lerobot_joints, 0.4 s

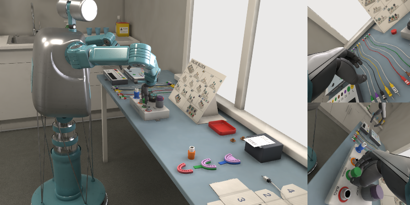R joints 113 46 -128 111 113 -27 -34, 441 -136 90, 0 0 -100, 19 98 0, 36, tips 15 22 125, 24 72 125, 7 72 125. L joints 44 71 -33 132 52 -79 51, 453 308 165, 0 0 -100, -100 0 0, 34, tips 15 -22 124, 24 -72 125, 6 -71 125. Torso joints 283. Base. Camera -140 -1689 716, 35 86 -36, 93 -36 3
{"right_j1.pos": 112.8, "right_j2.pos": 46.1, "right_j3.pos": -127.8, "right_j4.pos": 111.2, "right_j5.pos": 112.6, "right_j6.pos": -27.2, "right_j7.pos": -34.2, "right_grip.pos": 37, "right_thumb_x.pos": 15.2, "right_thumb_y.pos": 21.6, "right_thumb_z.pos": 124.6, "right_index_x.pos": 24.0, "right_index_y.pos": 72.4, "right_index_z.pos": 125.5, "right_middle_x.pos": 6.5, "right_middle_y.pos": 72.2, "right_middle_z.pos": 125.2, "left_j1.pos": 43.6, "left_j2.pos": 70.8, "left_j3.pos": -33.2, "left_j4.pos": 132.1, "left_j5.pos": 51.8, "left_j6.pos": -79.4, "left_j7.pos": 51.4, "left_grip.pos": 35, "left_thumb_x.pos": 14.6, "left_thumb_y.pos": -22.3, "left_thumb_z.pos": 124.1, "left_index_x.pos": 23.8, "left_index_y.pos": -71.6, "left_index_z.pos": 125.0, "left_middle_x.pos": 6.3, "left_middle_y.pos": -71.0, "left_middle_z.pos": 124.8, "t1.pos": 282.6, "forward.pos": 0.0, "left.pos": 0.0, "turn_left.pos": 0.0}

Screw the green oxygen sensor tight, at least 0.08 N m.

{"right_j1.pos": 97.8, "right_j2.pos": 39.9, "right_j3.pos": -107.2, "right_j4.pos": 92.6, "right_j5.pos": 127.0, "right_j6.pos": -61.5, "right_j7.pos": -80.9, "right_grip.pos": 38, "right_thumb_x.pos": 15.1, "right_thumb_y.pos": 21.7, "right_thumb_z.pos": 124.6, "right_index_x.pos": 24.0, "right_index_y.pos": 72.7, "right_index_z.pos": 125.4, "right_middle_x.pos": 6.5, "right_middle_y.pos": 72.2, "right_middle_z.pos": 125.2, "left_j1.pos": 43.6, "left_j2.pos": 70.9, "left_j3.pos": -33.2, "left_j4.pos": 132.1, "left_j5.pos": 51.9, "left_j6.pos": -79.4, "left_j7.pos": 51.4, "left_grip.pos": 35, "left_thumb_x.pos": 14.7, "left_thumb_y.pos": -21.8, "left_thumb_z.pos": 124.0, "left_index_x.pos": 23.8, "left_index_y.pos": -71.6, "left_index_z.pos": 125.0, "left_middle_x.pos": 5.9, "left_middle_y.pos": -70.5, "left_middle_z.pos": 124.6, "t1.pos": 282.3, "forward.pos": 0.2, "left.pos": 0.0, "turn_left.pos": 0.0}
